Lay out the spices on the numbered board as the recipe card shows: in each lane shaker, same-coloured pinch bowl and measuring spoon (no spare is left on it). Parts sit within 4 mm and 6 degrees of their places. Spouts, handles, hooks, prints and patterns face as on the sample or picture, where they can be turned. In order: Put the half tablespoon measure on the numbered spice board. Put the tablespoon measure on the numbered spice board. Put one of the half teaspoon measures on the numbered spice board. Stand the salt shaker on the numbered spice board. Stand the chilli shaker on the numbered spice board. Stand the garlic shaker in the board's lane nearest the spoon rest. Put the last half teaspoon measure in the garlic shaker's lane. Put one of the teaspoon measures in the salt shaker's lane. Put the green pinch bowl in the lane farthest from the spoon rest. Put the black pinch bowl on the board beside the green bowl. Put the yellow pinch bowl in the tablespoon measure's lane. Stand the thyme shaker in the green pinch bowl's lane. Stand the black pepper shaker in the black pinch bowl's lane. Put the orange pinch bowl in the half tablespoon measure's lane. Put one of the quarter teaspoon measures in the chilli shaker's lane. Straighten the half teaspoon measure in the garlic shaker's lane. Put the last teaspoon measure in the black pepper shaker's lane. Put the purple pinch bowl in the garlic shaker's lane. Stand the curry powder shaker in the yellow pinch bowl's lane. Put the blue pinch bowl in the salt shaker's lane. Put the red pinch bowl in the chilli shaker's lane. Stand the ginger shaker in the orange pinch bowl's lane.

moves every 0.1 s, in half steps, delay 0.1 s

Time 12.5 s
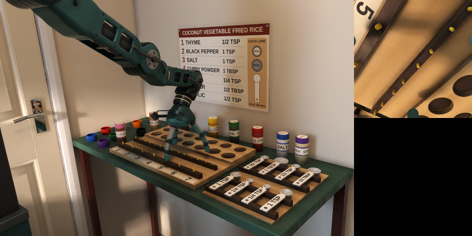C516 R495609512500600500564500577148t500416653i573542653m427542653e470526477

hold
R500498500t500506500i495497500m505497500
R501496502t500512500i490494500m510494500
Rt500511500i490494500m510494500
Rt500509500i491495500m509495500
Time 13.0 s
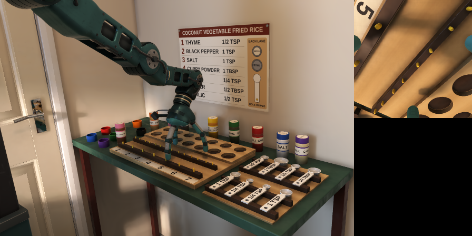C516 R495608513500600500564500577134t500425653i565538653m435538653e470526477

Rt500506500i491495500m509495500
Rt500505500i491495500m509495500
Rt500505500i491495500m509495500
Rt500507500i491495500m509495500
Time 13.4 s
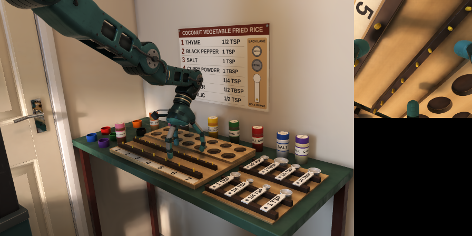C516 R495608513500600500564500577112t500433653i555532653m445532653e470526477

Rt500508500i491495500m509495500
Rt500508500i490494500m510494500
Rt500508500i490494500m510494500
Rt500508500i490494500m510494500
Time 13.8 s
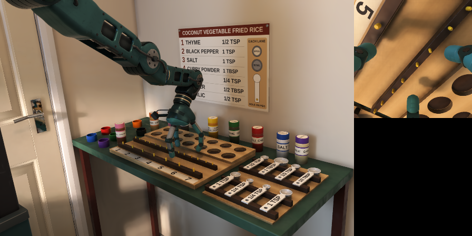C516 R495608513500600500564500577090t500442653i544525653m456525653e470526477

Rt500508500i490494500m510494500
Rt500508500i490494500m510494500
Rt500511500i495497500m505497500
Rt500512500i496498500m504498500
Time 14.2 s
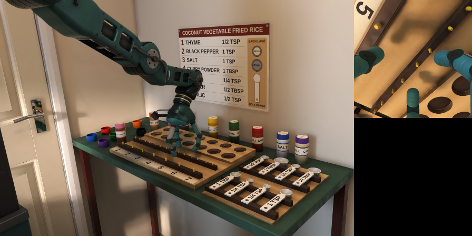C516 R495608513500600500564500577065t500452653i532519653m468519653e470526477

hold
Rt500507498i489494497m511494497
R500496503500502500500t500503500i499500500m501500500
R500490513502510499500t500503500
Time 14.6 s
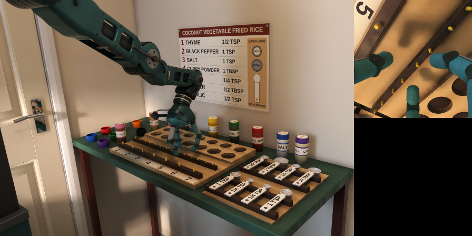C516 R495608513500600500564500577048t500464652i526515652m474515652e470526477

R496484528503520498500
R486484545508536494500t500501500
R476488555510548493500
R464494552511554494500
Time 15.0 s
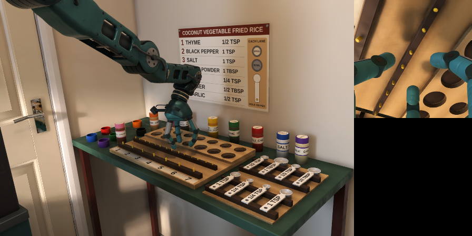C516 R493605520504600504578495562051t500466653i529517653m471517653e469525478

R452494546509558498500
R440494533504560502500
R428488521502558506500
R419478508500554507500
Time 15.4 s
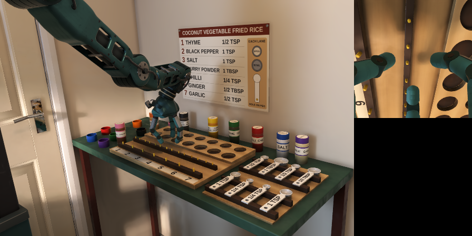C516 R482604529507600505597492523052t500466653i529517653m471517653e462533475

R410468497499552506500
R408460487498550507500
R403454478498548507500
R399448476499548506500
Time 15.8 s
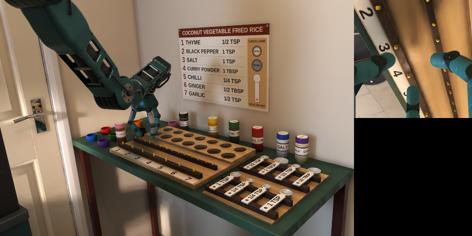C516 R462596528504600503599497484052t500466653i529517653m471517653e451546466

R398446474498548504500
R401450474498546504500
R410458477498542504500
R424470479498534504500
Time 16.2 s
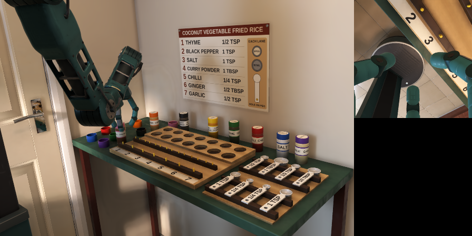C516 R440585523501600501588499452052t500466653i529517653m471517653e439554457

R441486484500526503500
R461504492498518501500
R479512496498512501500
R493508498
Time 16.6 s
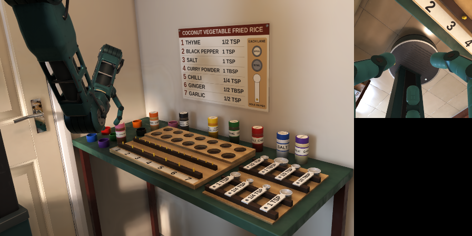C516 R428583520500600500578500437052t500466653i529517653m471517653e433557452

R499502498
hold
hold
B501500498
B503500492
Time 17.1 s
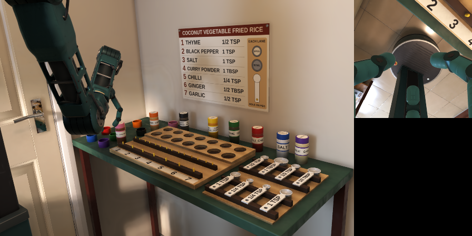C516 R428584519500600500577500436052t500466653i529517653m471517653e433558451

B508500481
B512500469
B517499458
R507500502 B521499448
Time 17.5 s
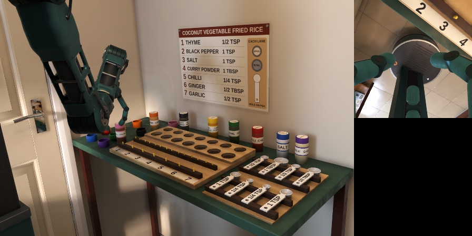C516 R435584521500600500573500432052t500466653i529517653m471517653e437558452

B524499441
B526498434
B528498428
R501500498 B530498425
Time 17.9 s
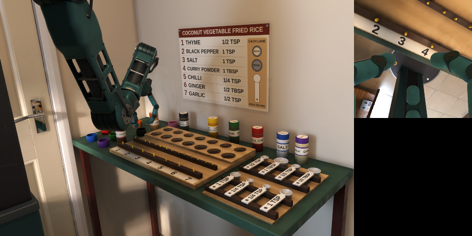C516 R464584523500600500560500420052t500466653i529517653m471517653e453558455

B531498424
B532498423
B531498423
B529498426
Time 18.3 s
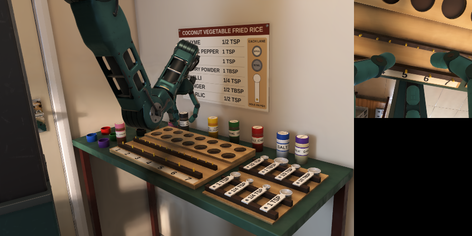C516 R500584517500600500540500408052t500466653i529517653m471517653e473558454

B527498432
B525498439
B522499446
B519499455
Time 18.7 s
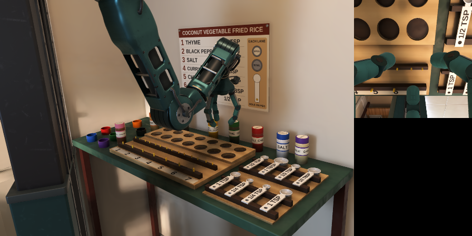C516 R531584505500600500520500402052t500466653i529517653m471517653e491558449

R498500502 B515499464
B510499475
B505499487
R494498501
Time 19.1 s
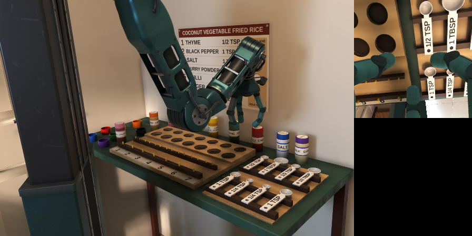C516 R547584497500600500508500400052t500466653i529517653m471517653e501558445

hold
hold
hold
hold
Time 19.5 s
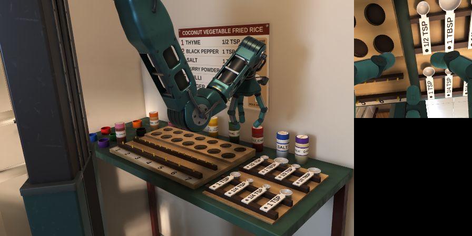C516 R546584496500600500508500400052t500466653i529517653m471517653e501558445

R511496489500496500500 B500500500
R521492479500490500500
R537504464500482500500
R551522452500476500500
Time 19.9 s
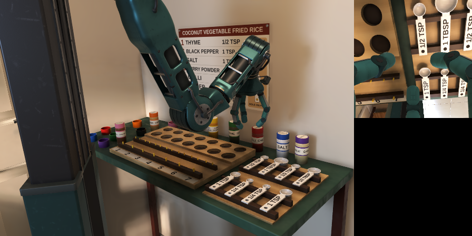C516 R549583494500600500511500401052t500466653i529517653m471517653e503557444

R567540438500470498500
R576552429500466498500
R576556427500464498500
R574558427498464498500
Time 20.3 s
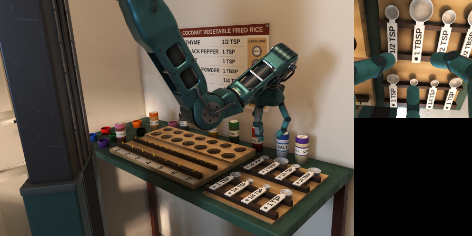C516 R562591481501600500532500405052t500466653i529517653m471517653e510555441

R572558429498464500500
R565556432500464500500
R550552442500468500500
R534548454498474500500
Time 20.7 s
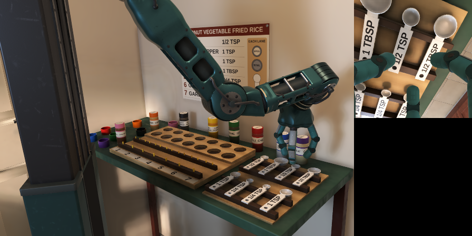C516 R578603466500600501557500418052t500466653i529517653m471517653e523548437

R520538472498482500500
R508530487500492500500
R501518496
hold
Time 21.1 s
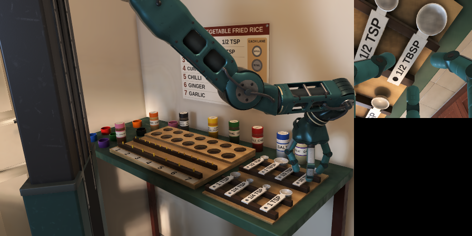C516 R583612459500600500567501426052t500466653i529517653m471517653e531543435

hold
Rt500499500i491495500m509495500
Ri489493500m511493500
Ri489494500m511494500
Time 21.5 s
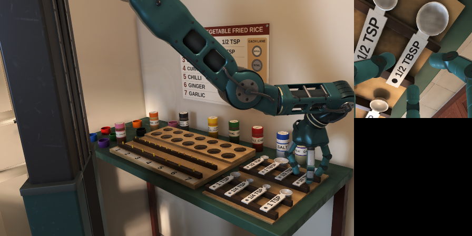C516 R583613458500600500567500426047t500465653i526515653m474515653e531543435

hold
hold
hold
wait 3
R502508500500498500500
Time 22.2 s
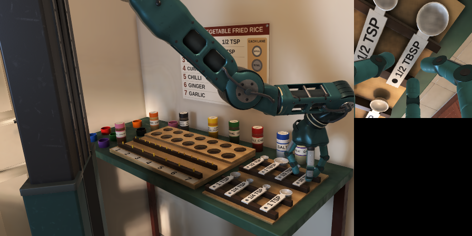C516 R583613459500600500567500426034t500465653i517510653m483510653e531543435

R502518500498498500500
R500520500
R500518500
R500510498
